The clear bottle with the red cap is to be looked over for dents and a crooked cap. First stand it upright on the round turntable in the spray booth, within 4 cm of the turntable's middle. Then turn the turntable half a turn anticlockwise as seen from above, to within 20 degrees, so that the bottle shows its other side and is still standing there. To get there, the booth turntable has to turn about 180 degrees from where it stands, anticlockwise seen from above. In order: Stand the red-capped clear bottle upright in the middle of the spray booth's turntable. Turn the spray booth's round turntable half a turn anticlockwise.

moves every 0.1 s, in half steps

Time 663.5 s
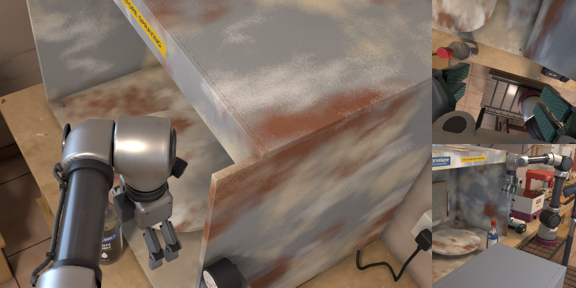C552 R492721377500600500552500415112

R498498498
R487502506503502496500
R469510518504504488500
R449518531507506479500
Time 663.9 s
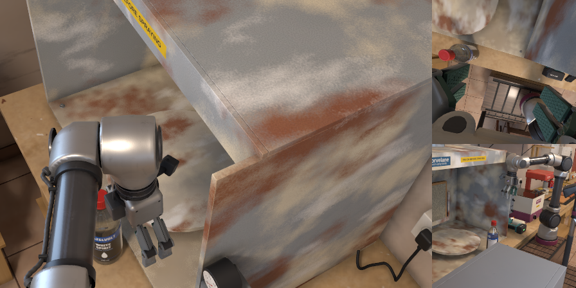C552 R488723380505600501551498414112

R435528544512508471500
R431534549515510468500
R433538549515512468500
R435540546515512468500
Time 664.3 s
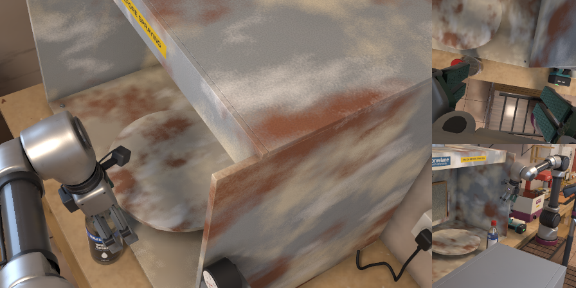C552 R475730390529595508542495410112

R437542544515512468500
R442544542515512468500
R446548541515512468500
R448550539515514468500
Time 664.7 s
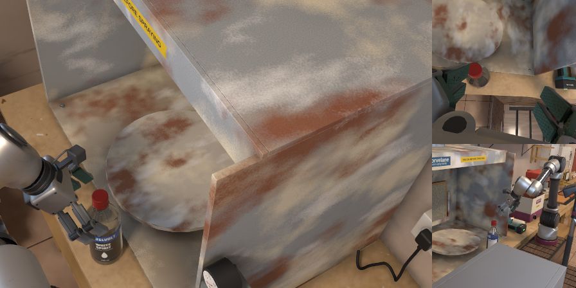C552 R463740400552584513532495406112

R450554538513514467500
R455558536513512467500
R457562534513512467500
R459566533513512467500
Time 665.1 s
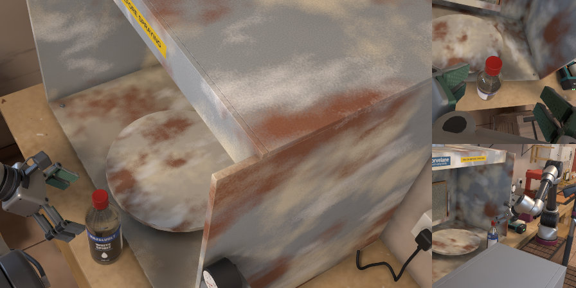C552 R454753408573568514521497402112

R461570531513512467500
R468566526510512471500
R475558521507508477500
R486538512506504487500
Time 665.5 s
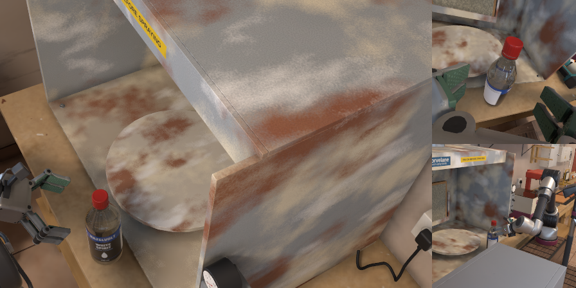C552 R448767414585551511514499401112

R494514501503502494500
hold
hold
R500496498
hold
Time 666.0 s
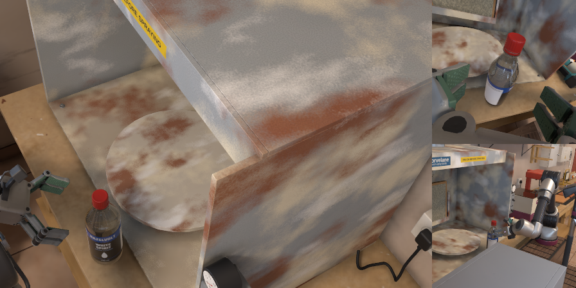C552 R447767414586550511513500401112

hold
R501494496
hold
hold
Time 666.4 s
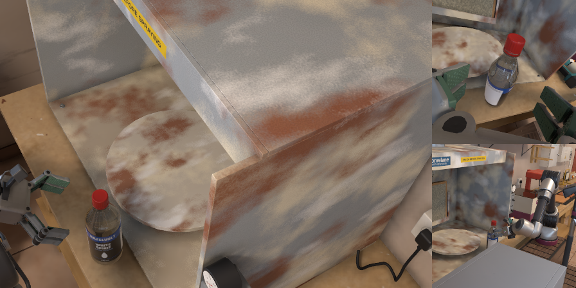C552 R448767414586550511513500401112

R499496496
hold
R501500496
R514514500
R530532502
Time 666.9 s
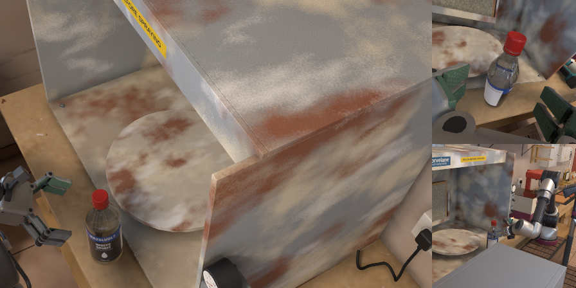C552 R449769414586550511513500401112

R548554505
R560566506
R564562507
R560550504500500500480
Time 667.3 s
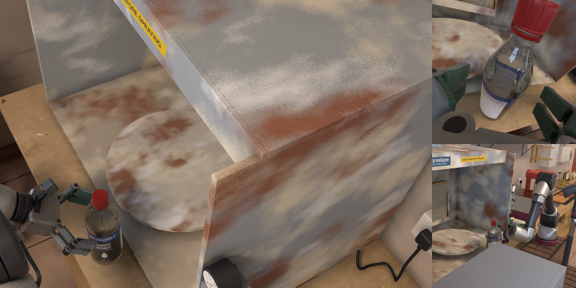C552 R462782416586550511513500401112

R550536503
R538524503
R520510499
hold
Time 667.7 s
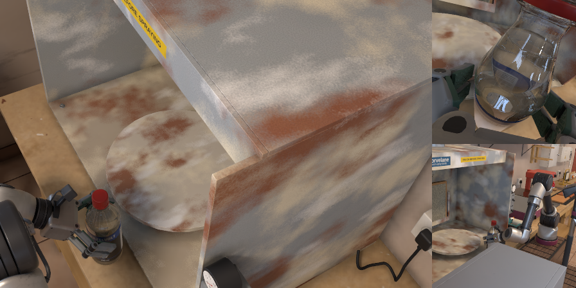C552 R469788417586550511513500401093

hold
R498496498500498500460
R498496498500500500460
R498496498502500500460
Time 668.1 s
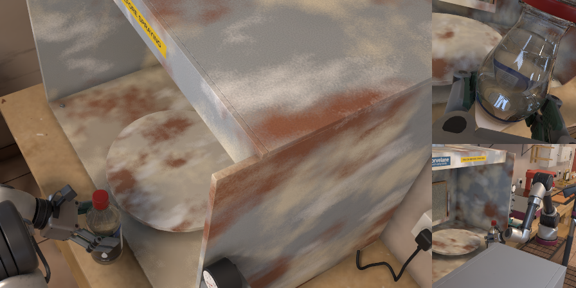C552 R469787417586550511513500401072

R501496496500500500490
R500494498500500502490
R500476498500500500490
R498450498
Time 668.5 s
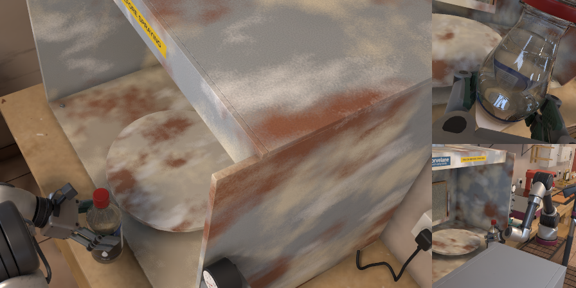C552 R469785417586550511513499401072

R500420500502500500500
R503402505
R507408509
R507432511
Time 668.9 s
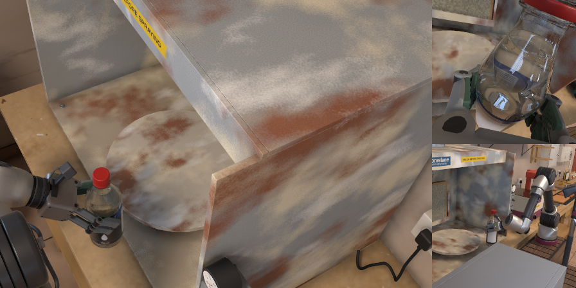C552 R470768419585551511513500401071

R505462507
hold
hold
hold
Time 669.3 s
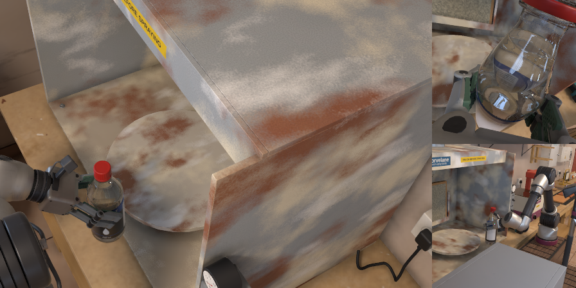C552 R471765419586550511513500401071

hold
hold
hold
R497494495
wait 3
R512494514
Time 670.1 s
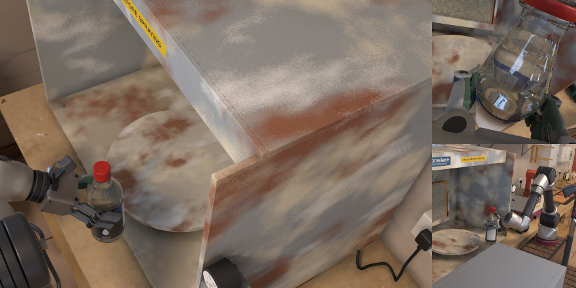C552 R470765419586550511513500401071

R526494534
R543494554
R553494568
R560494577
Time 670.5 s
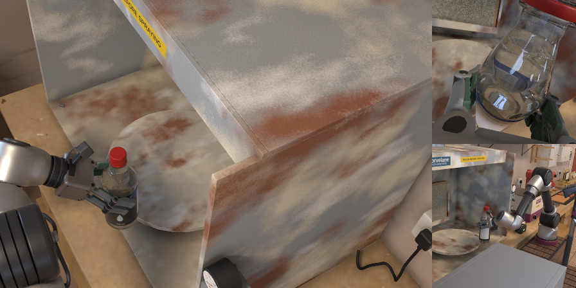C552 R479765430586550511513500401071

R560492579
R560492579
R562492579
R562494579
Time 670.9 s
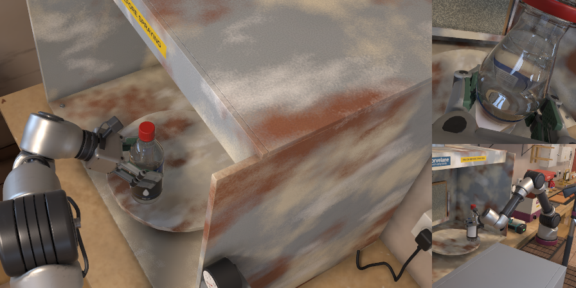C552 R492765447586550511512500401071

R560492579
R560494579
R556498574
R545512557
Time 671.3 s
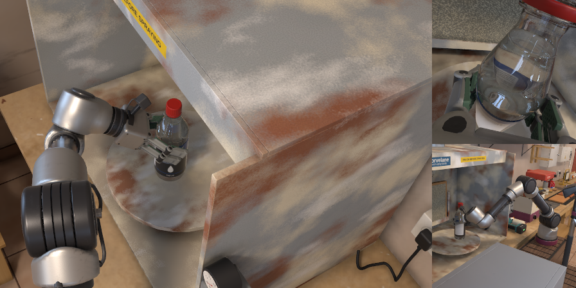C552 R505765464586551510512500401071

R527522536
R512526518
R501522506
R498512498
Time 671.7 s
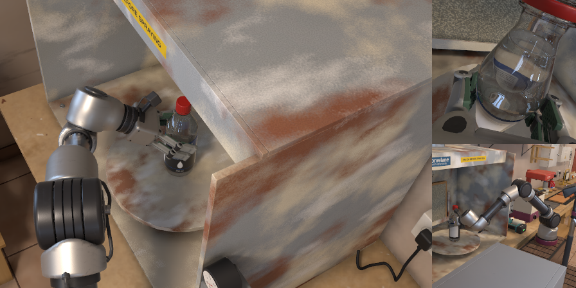C552 R509771470586550511513500401072

hold
R501504496
hold
R501506496500500500540
hold
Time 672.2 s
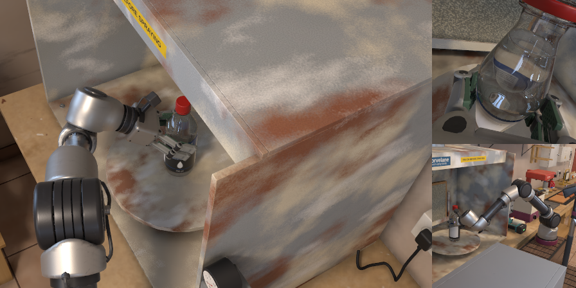C552 R509771470586550511513500401072

hold
hold
hold
hold
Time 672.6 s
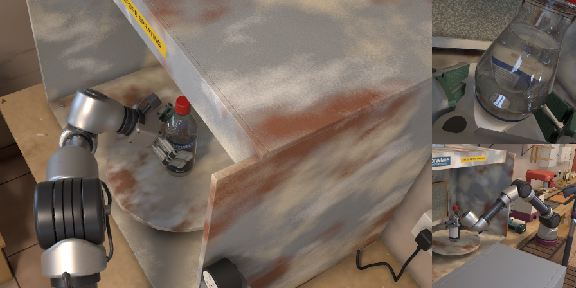C552 R509772470586550511513500401112

R494496497
R475494494
R451492491500500500460
R421488487500500500460
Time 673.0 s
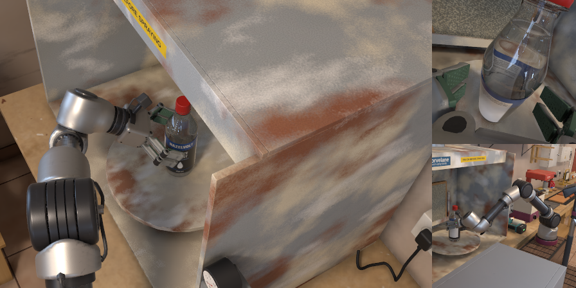C552 R502771469586550511513500401112

R401488486500500502460
R393492499499498506500
R406502519498494512500
R448518553497490522460
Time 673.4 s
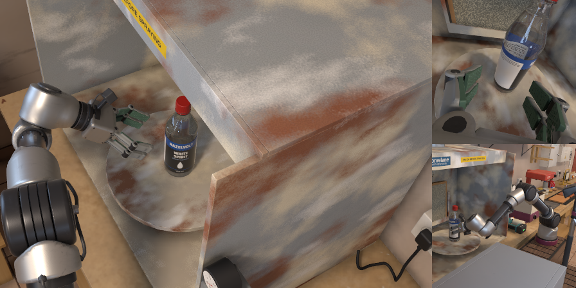C552 R482771471582555514516500401072

R491532582494486529460
R521538596494484531460
R525538594494484529460
R524544578495486524460
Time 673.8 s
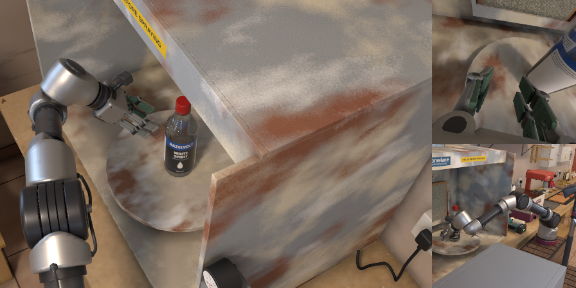C552 R485780491567572518526499404035

R518550559498490518460
R513550536499494510470
R511546522499496504500
R504540513
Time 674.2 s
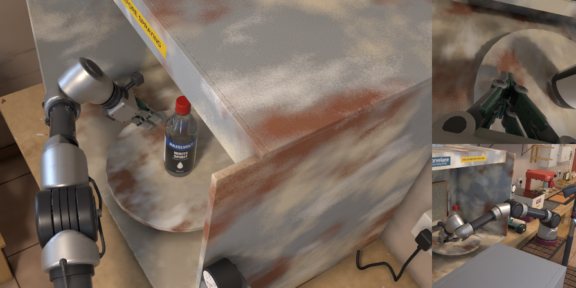C552 R487791499561577519530499405000

R503532506
R502518502502500500500
hold
hold
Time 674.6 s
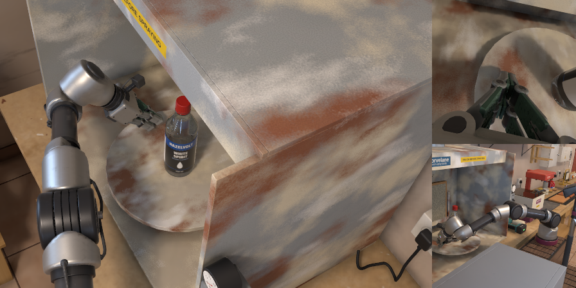C552 R488792499562576519530500405000

R487512490
R475508478
R457508460
R449508443
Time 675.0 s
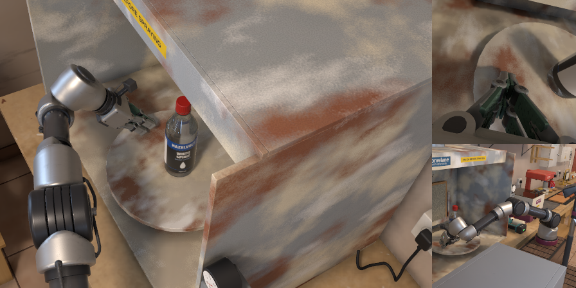C552 R482792494562576519530500405000

R454508439
R475508462
hold
R499508496
hold
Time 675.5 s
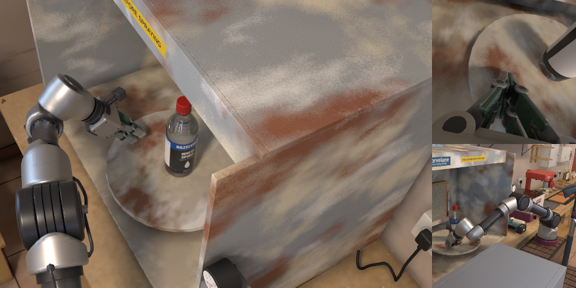C552 R477792488562576520530500405000

hold
R498496498500500500500
hold
hold
R501496496
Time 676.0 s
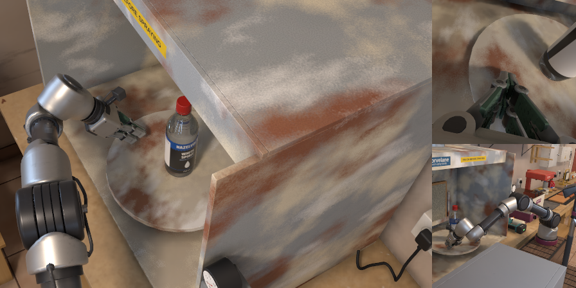C552 R477792488562576519530500405000

hold
R499498494
R494504483
R486508468
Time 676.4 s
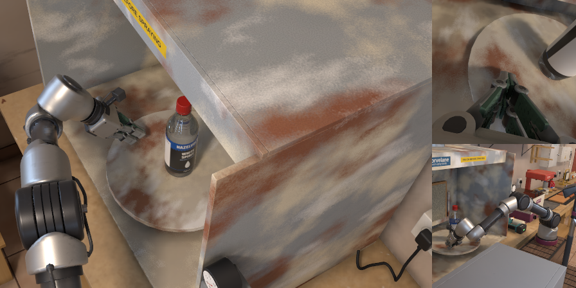C552 R477792487562576520530500405000

R481510445500500502500
R480510427
R485510407
R494510396
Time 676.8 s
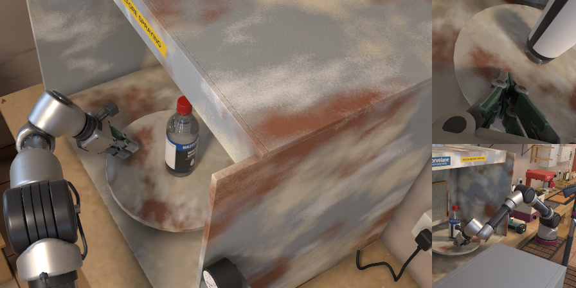C552 R474792473562576520531500405000

R509510392
R525510394
R540510401
R553510406
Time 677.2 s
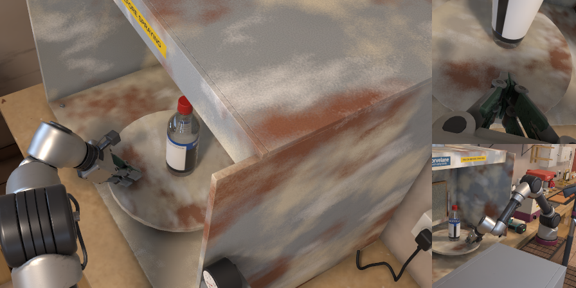C552 R478792453562576521531501405000

R568510414
R579510426
R589510440
R597510453
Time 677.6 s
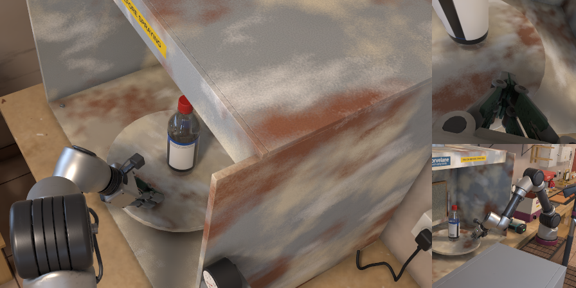C552 R494792439561576521531501405000

R603510468
R605510484
R605510500
R599510514
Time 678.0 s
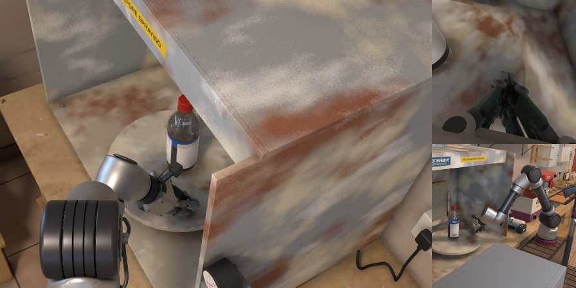C552 R515792436561577520531501405000

R586510522
R569510526
R549510523
R532510515
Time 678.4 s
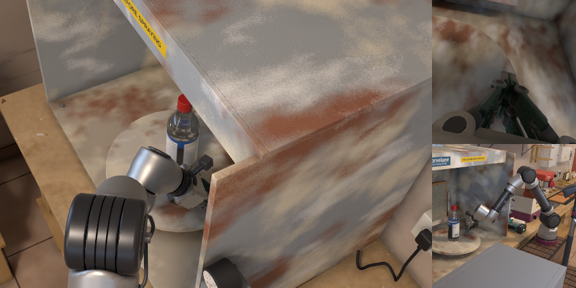C552 R529792441561577520531500405000

R515510506
R506510499
hold
hold
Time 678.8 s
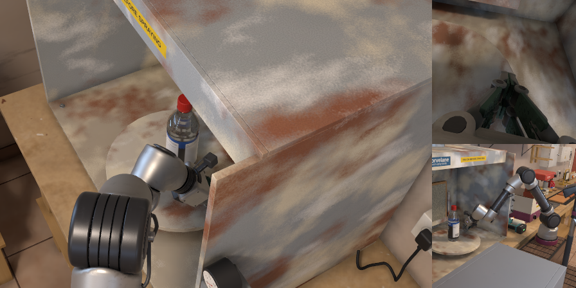C552 R531792442561577520531500405000

R499488494
R491464489500502500540
R474434482502502500540
R457420472500500500540
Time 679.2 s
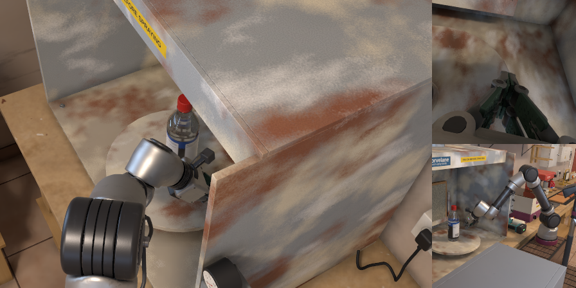C552 R528784440561577520530501405001

R441422462500500498540
R428434454500500498540
R420442449500500500540
R422446449498500500540
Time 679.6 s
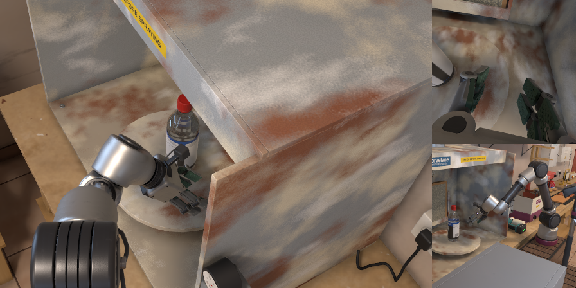C552 R513771430561576520531501405073

R433454457498502500540
R448464467500502500526
R470480480
hold
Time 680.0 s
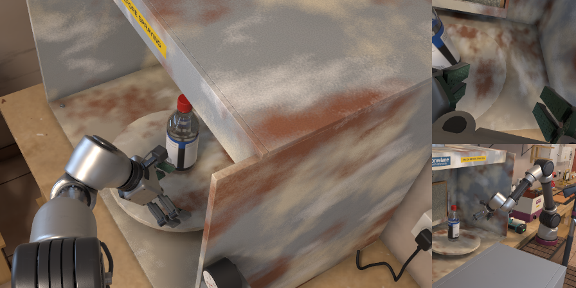C552 R504765425562576520530501405112

hold
hold
hold
hold
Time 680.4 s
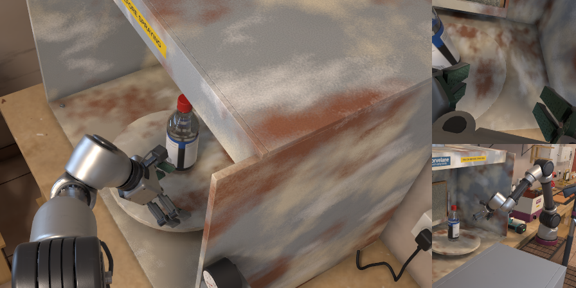C552 R504765425562576520530501405112

hold
hold
hold
hold
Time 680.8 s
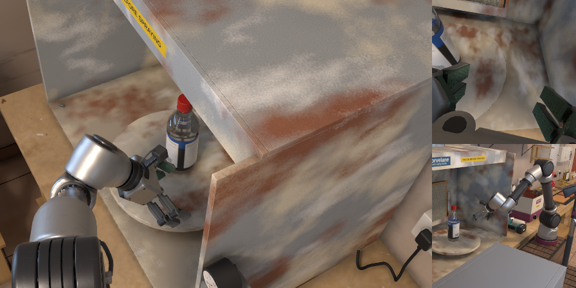C552 R504765425562576520530501405112

done
